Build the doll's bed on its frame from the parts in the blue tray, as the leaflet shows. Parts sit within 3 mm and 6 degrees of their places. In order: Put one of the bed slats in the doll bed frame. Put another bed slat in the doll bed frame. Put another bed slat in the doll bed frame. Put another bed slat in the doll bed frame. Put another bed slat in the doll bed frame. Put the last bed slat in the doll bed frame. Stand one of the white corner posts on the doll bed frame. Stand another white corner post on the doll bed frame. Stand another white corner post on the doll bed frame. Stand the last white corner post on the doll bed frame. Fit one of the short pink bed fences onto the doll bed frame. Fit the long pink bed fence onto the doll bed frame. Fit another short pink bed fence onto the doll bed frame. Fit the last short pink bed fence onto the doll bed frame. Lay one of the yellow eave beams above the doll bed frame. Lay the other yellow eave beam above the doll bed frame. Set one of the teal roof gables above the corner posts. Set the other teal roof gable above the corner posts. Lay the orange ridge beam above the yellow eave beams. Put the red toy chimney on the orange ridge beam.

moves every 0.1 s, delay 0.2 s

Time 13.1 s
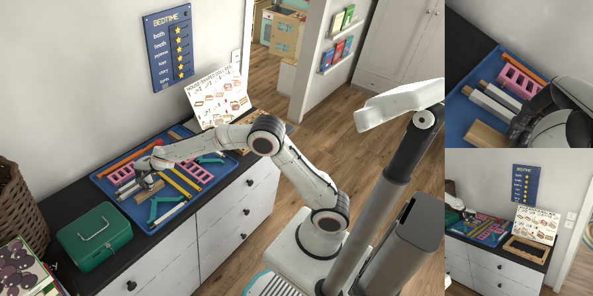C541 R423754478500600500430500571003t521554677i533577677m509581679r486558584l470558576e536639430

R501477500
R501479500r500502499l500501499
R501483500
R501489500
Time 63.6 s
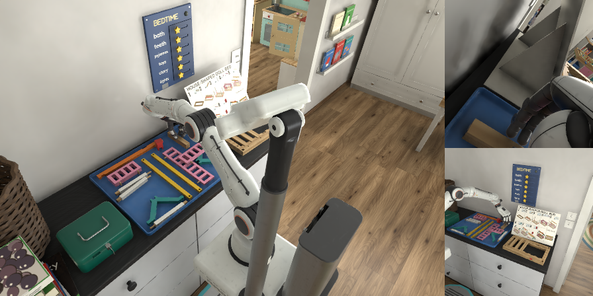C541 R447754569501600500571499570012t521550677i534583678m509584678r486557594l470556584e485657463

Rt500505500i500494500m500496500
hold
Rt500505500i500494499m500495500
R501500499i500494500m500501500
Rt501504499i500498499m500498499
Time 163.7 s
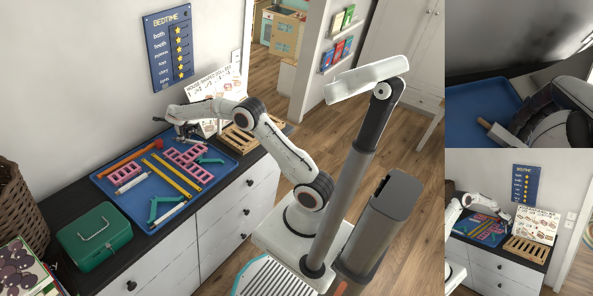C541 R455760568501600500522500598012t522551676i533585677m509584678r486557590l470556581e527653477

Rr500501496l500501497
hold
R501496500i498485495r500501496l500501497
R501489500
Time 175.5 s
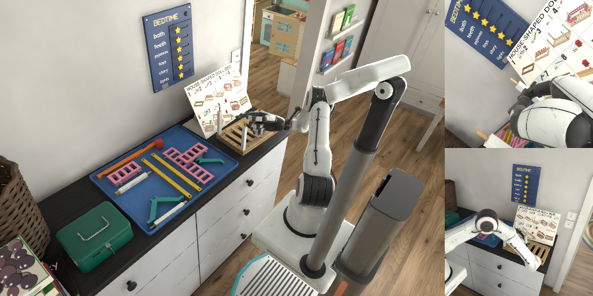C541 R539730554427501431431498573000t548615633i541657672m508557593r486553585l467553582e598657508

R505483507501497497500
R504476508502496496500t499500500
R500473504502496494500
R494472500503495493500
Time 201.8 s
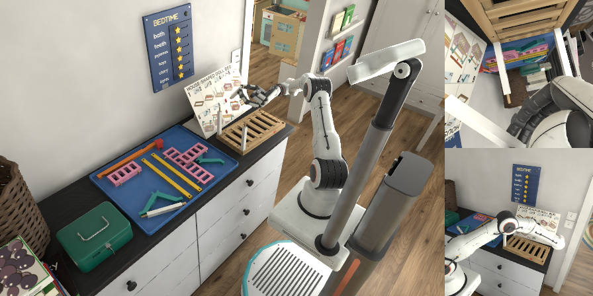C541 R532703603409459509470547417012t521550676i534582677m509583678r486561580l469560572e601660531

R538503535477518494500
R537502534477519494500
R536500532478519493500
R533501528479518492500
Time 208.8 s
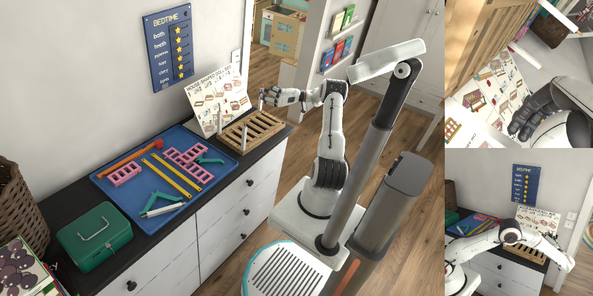C541 R565725632426500568432499426025t522544677i534590678m509590678r486557594l469555584e619661530

R508495492
R503498496
R500498498
hold
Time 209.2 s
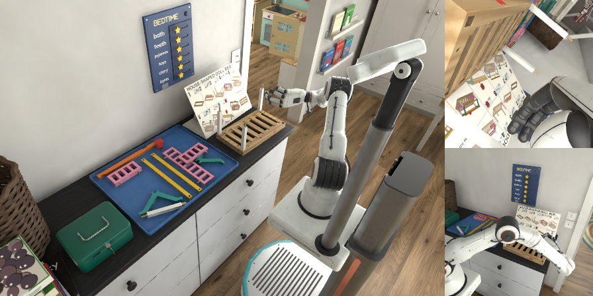C541 R571723627426500568432500426024t522544677i534590678m509589678r486557594l469555584e621657527

hold
B500502500
B500512500
B500528500
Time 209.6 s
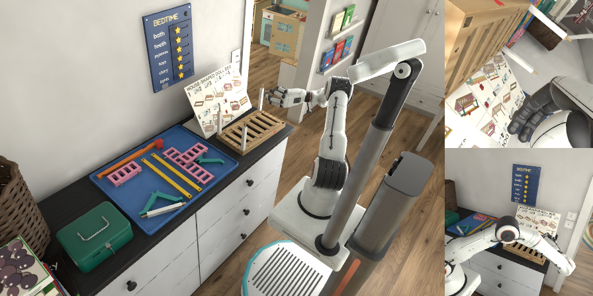C541 R571723627426500567433500426024t522544677i534590678m509589678r486557594l469555584e621657527

B500542500
B500549500
B500548500
B500540500
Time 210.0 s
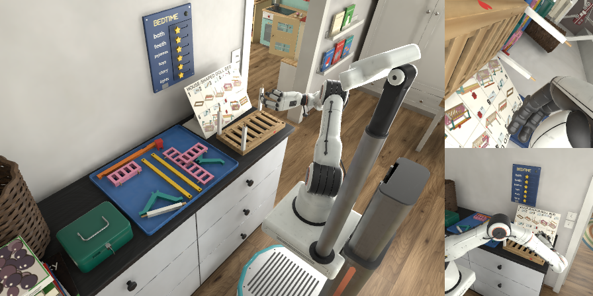C541 R561723616426500567433500426024t522544677i534590678m509589678r486557594l469555584e614657519

B500526500
hold
hold
hold
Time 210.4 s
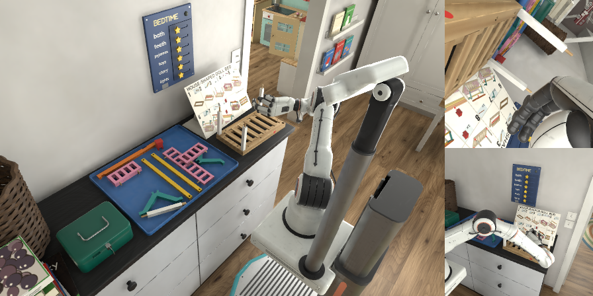C541 R551722605426500568432500426024t522544677i534590678m509589678r486557594l469555584e603657506

hold
hold
R494497493504499496500
R489494487509497491500
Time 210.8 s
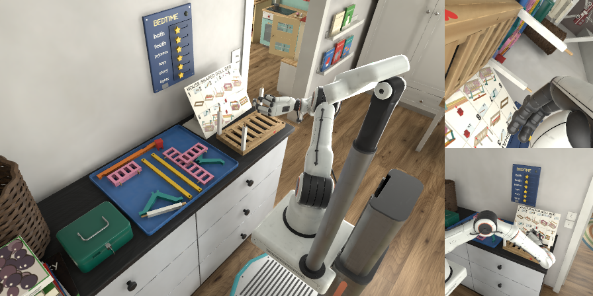C541 R552723606426500567433499426024t522544677i534590678m509589678r486557594l469555584e603657506

R483491481514495487500
R480489478518493484500
R479486478520492482500
R479485479520492480500
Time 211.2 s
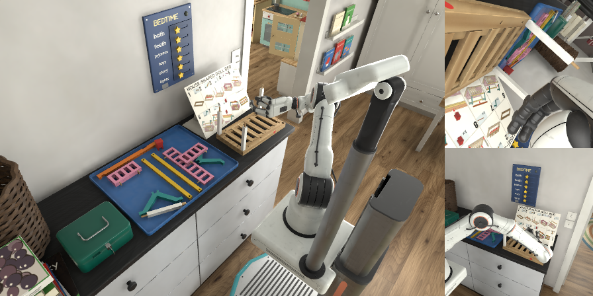C541 R546720600423500563438521424025t522544677i534590678m509589678r486557594l469555584e600650502

R478484479520491480500
R477484479520490480500
R477485480519490481500
R476484480520490481500
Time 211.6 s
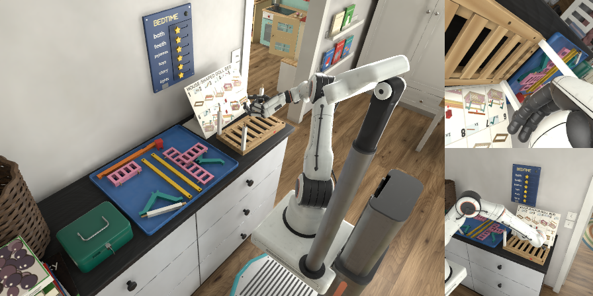C541 R537715590416504554459560431025t522544677i534590678m509589678r486557594l469555584e593636490

R476485479520490481500
R476486479520490481500
R475487478520490481500
R475487477520489482500
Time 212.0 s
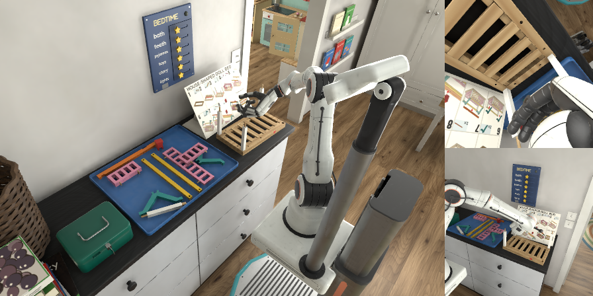C541 R526709581411513543489586451025t522544677i534590678m509589678r486557594l469555584e586625476

R475489476520489482500
R476491475520489483500
R476493475521489484500
R477494474521489484500
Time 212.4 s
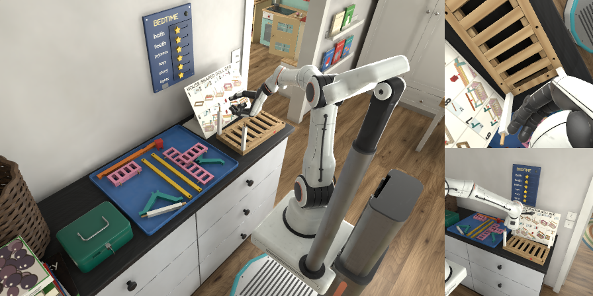C541 R515706571410525534520596482025t522544677i534590678m509589678r486557594l469555584e581618459

R476496473522488485500
R477498474522487486500
R479500474521486487500
R480501475521486488500
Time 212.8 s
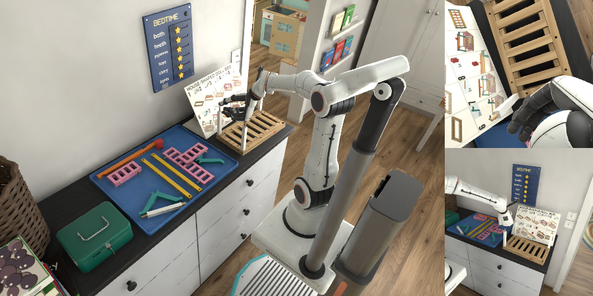C541 R505705560411535528541589520025t522544677i534590678m509589678r486557594l469555584e581615443

R480503475522485489500
R479504475522484490500
R480506476521484491500
R480507476520483491500
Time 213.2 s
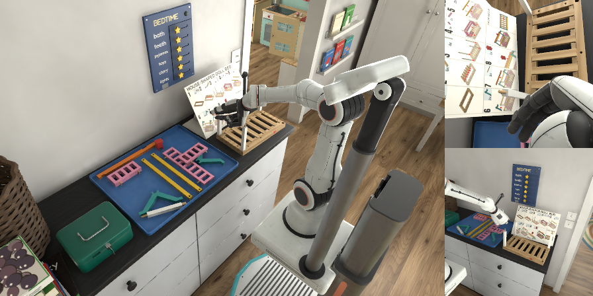C541 R496706548412543521547568557025t522544677i534590678m509589678r486557594l469555584e584614433

R480507476520482492500
R480507476520481492500
R481508476518482494500
R481508477515482495500
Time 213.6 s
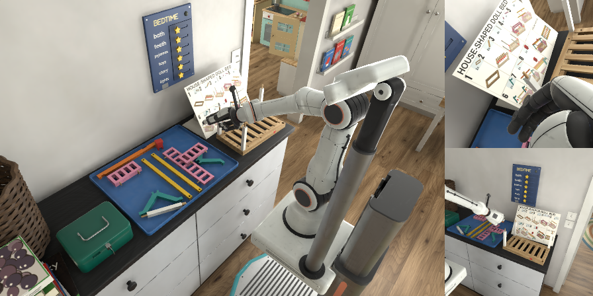C541 R487709538414550512534539586025t522544677i534590678m509589678r486557594l469555584e586614431

R479508477515481495500
R478509476516479495500
R478511474517478496500
R478511474516477497500
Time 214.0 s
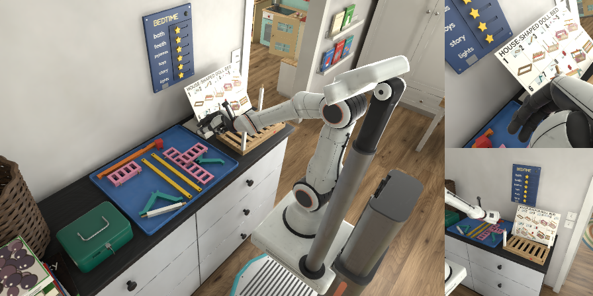C541 R478713527417556501510513599025t522544677i534590678m509589678r486557594l469555584e586614432

R479510474516476497500
R479510474516475497500
R480510475515475498500
R481509476514475499500
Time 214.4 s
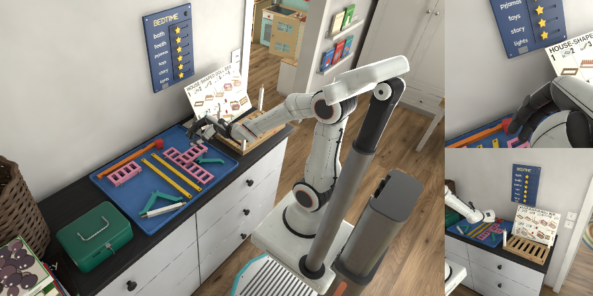C541 R469718515423563487474488596025t522544677i534590678m509589678r486557594l469555584e581614437

R482508477514474500500
R483508479513474501500
R484508480513474501500
R485507480513474502500
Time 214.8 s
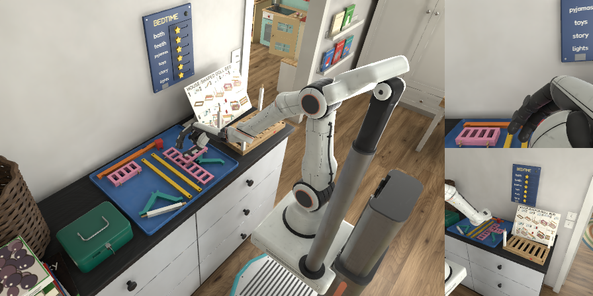C541 R460722503432569474440469574025t522544677i534590678m509589678r486557594l469555584e574616445

R487506481512474503500
R488507482512473503500
R489507483512473503500
R490507484511474503500
